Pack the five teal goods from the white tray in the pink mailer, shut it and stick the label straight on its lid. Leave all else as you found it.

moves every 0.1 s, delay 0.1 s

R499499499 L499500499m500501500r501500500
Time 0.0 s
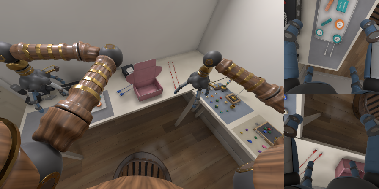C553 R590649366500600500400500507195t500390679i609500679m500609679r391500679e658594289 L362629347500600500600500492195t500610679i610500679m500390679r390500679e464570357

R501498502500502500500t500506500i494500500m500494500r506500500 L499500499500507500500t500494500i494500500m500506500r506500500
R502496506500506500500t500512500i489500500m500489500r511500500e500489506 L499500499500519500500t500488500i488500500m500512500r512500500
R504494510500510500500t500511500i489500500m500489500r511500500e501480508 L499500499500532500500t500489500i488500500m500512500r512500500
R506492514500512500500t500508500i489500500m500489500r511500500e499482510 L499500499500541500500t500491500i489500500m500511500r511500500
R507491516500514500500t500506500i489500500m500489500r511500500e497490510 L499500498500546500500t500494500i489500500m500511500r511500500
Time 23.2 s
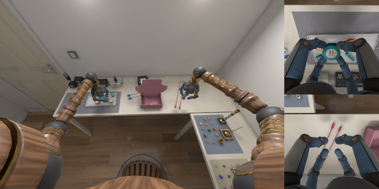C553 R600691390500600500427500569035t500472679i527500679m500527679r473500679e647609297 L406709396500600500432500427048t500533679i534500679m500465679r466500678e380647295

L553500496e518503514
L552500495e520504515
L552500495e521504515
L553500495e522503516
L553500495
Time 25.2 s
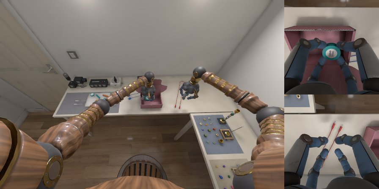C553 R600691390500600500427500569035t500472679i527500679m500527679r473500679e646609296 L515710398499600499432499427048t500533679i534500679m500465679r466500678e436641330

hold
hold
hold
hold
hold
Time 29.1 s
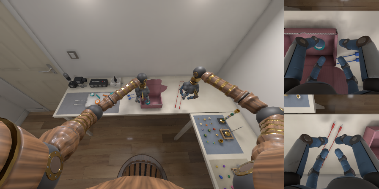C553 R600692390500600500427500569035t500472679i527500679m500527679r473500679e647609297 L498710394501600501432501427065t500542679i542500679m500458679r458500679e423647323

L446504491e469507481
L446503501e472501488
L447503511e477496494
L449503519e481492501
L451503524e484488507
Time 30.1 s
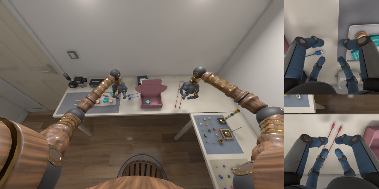C553 R600691390500600500427500569035t500472679i527500679m500527679r473500679e647609297 L444713410500600499430500428065t500543679i542500679m500457679r458500679e398645315

L454502526
L455502525
L459501523e496479517
L468500518
L478500511
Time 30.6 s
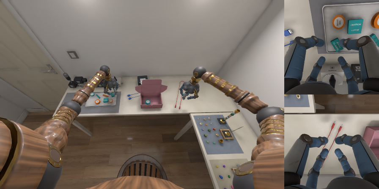C553 R600691390500600500427500569035t500472679i527500679m500527679r473500679e647609296 L420715424500600499430500428065t500543679i542500679m500457679r458500679e395635322

L489500504
hold
hold
hold
L500499499
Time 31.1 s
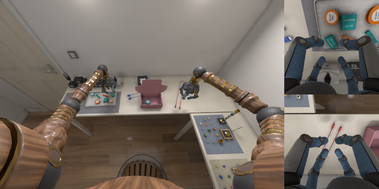C553 R600691390500600500427500569035t500472679i527500679m500527679r473500679e647609296 L416715426500600500430500428065t500543679i542500679m500457679r458500679e394633324

hold
L501499499
hold
hold
hold
L499509499
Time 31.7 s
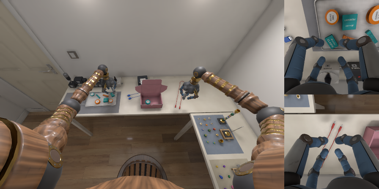C553 R600691390500600500427500569035t500472679i527500679m500527679r473500679e647609296 L416715426500600500430500428065t500543679i542500679m500457679r458500679e394633324

L499519499
L500525498500499500500
L500526498
L500523497
L500517496
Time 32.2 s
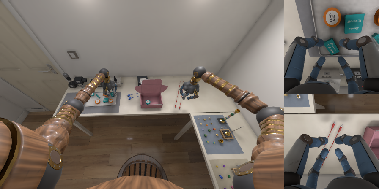C553 R600691390500600500427500569035t500472679i527500679m500527679r473500679e647609296 L416728426500600499431499428065t500543679i542500679m500457679r458500679e399635325

L501509494
L502504492
L501503495
L500505498
L500504499
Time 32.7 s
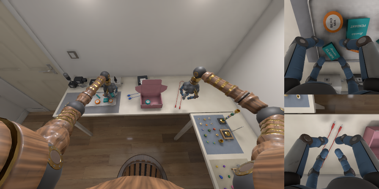C553 R600691390500600500427500569035t500472679i527500679m500527679r473500679e647609297 L417731424500600500431500428065t500543679i542500679m500457679r457500679e399637323

L499501499
Lt500497500i497500500m500503500r503500500
Lt500494500i495500500m500505500r505500500
hold
Lt500494500i495500500m500505500r505500500
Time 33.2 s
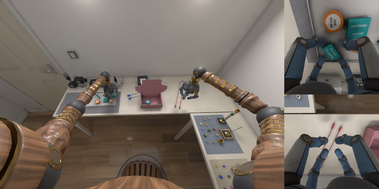C553 R600691390500600500427500569035t500472679i527500679m500527679r473500679e647609297 L417732425500600500431500428060t500539679i539500679m500460679r460500679e400637324

Lt500494500i495500500m500505500r505500500
Lt500493499i499500500m500505500r501500500
Lt500494500m500505500
Lt500494500m500505500
Lt500495500m500505500
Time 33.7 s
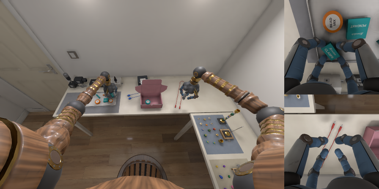C553 R600691390500600500427500569035t500472679i527500679m500527679r473500679e647609297 L416732425500600500431500428044t500531679i538500679m500467679r462501679e400637324

Lt500494500m500505500r500499500
Lt500494500m500505500
Lt500494500m500506500
Lt500493499m500501500
hold
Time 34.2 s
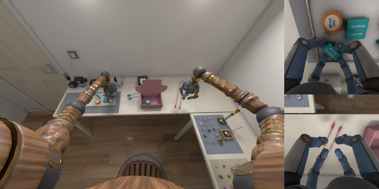C553 R600691390500600500427500569035t500472679i527500679m500527679r473500679e647609297 L416732425500600499431499428032t500525681i538500679m500473680r462500679e400637324

Lt500494497i494500498m500506497r506500498
Lt500493495i490500496m500512494r510500496
Lt500491495i487500495m500516493r513500495
hold
Lm500513494
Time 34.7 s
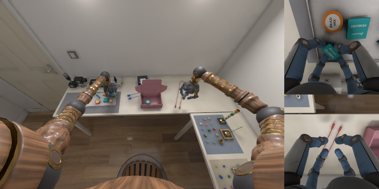C553 R600691390500600500427500569035t500472679i527500679m500527679r473500679e647609297 L416732424500600500431499428029t500523679i535500678m500474679r464501678e400637324

Lr511499496
hold
L500498498
L500488498
L501474499e492493502
L503461497e488491501
L508455493i489499496r511498496e489493500
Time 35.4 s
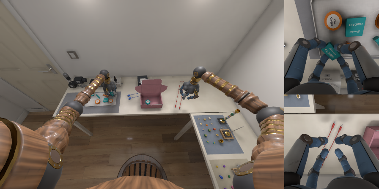C553 R600691390500600500427500569035t500472679i527500679m500527679r473500679e647609296 L417722424500600500431500428029t500523679i535500678m500474679r464500678e395636322

L521460487e494499497
L534470480e501505496
L543484475e507510494
L547495473e512513494
L548501472e515514495
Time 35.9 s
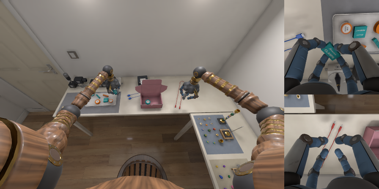C553 R600691390500600500427500569035t500472679i527500679m500527679r473500679e647609297 L433709415500600501431500428029t500522679i535499678m500474679r464500678e393639318

L548501472e516513495
L547500471m501514494r512497496e516512496
L547500472e517512497
L547500472e519511499
L547500473e520509500
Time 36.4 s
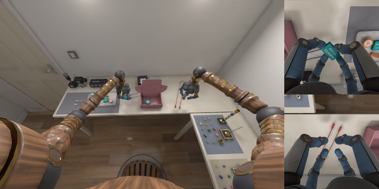C553 R600691390500600500427500569035t500472679i527500679m500527679r473500679e647609297 L460709400500600500431500428029t500522679i536499678m501473679r464499679e401647313

L548500476e522506504
L550500482e525503509
L552501491e530497516
L552501500e533492522
L552500505500499499500e535488526
